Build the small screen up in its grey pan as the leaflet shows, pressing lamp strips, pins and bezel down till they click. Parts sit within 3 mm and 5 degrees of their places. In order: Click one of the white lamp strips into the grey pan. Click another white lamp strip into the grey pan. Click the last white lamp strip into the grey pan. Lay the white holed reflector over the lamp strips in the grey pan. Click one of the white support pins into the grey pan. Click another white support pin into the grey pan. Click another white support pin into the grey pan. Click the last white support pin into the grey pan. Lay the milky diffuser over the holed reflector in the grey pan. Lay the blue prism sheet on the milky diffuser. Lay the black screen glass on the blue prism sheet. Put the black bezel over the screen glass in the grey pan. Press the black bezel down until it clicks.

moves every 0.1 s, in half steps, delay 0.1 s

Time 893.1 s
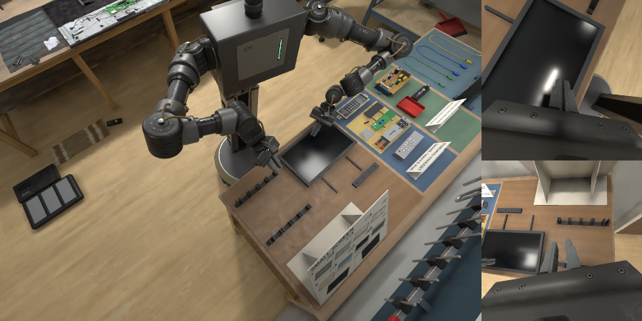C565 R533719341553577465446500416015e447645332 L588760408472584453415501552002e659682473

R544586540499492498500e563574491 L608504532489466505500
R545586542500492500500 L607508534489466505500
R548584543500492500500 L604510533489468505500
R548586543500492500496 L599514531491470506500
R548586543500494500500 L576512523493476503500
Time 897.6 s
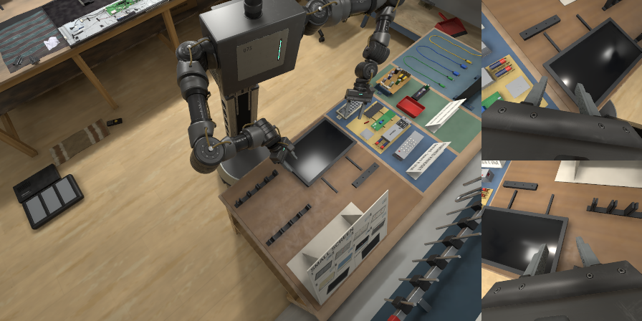C565 R550745359559576473458500409055e468673334 L630745422489576437402500518055e655664518

R481454490e490450496 L519452510
R488470492 L513470505
R494488496 L505486502
R499496498 L502496499
hold
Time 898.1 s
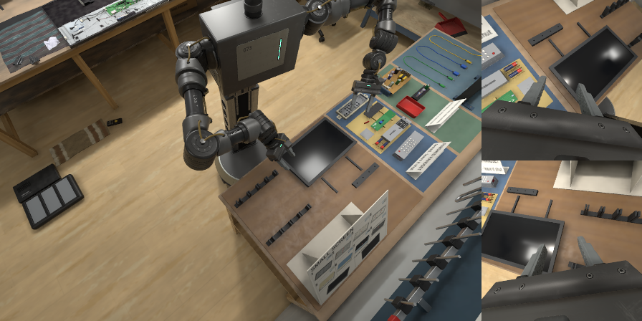C565 R547736357558577473457500409060e465662332 L633736424489577437402500518059e652658525

hold
hold
hold
hold
hold
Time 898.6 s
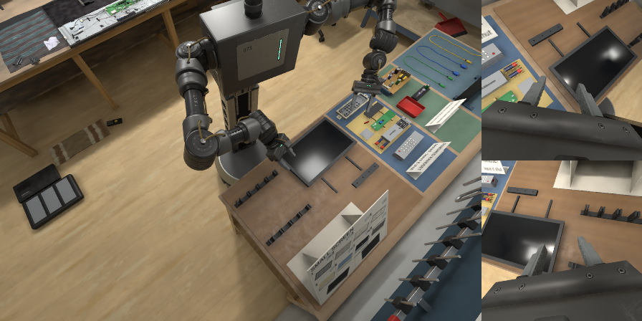C565 R547736357558577473458500409060e465662332 L633736424489577437402500518059e652659525

hold
hold
hold
hold
hold
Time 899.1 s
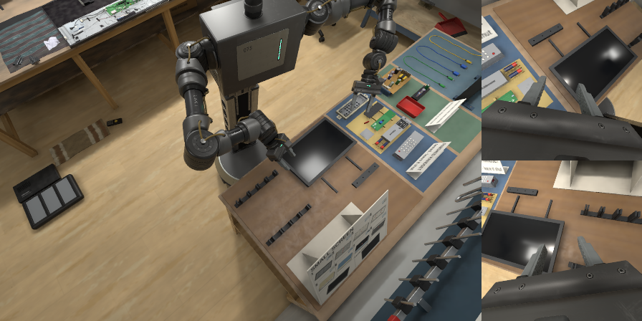C565 R547736357558577473458500409060e465662332 L633736424489577437402500518059e652659524

done
